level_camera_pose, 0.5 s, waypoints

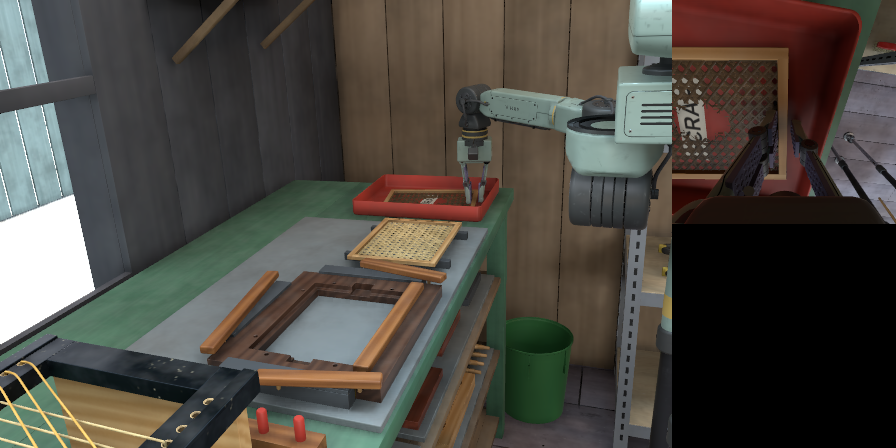R 323 481 1554, 0 100 1, 97 0 -26, 17. Base. Camera 505, -2 32 95, 100 8 0
R581620638500600501597500474017 B500500500

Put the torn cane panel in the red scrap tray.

R581618638500600500597500474022
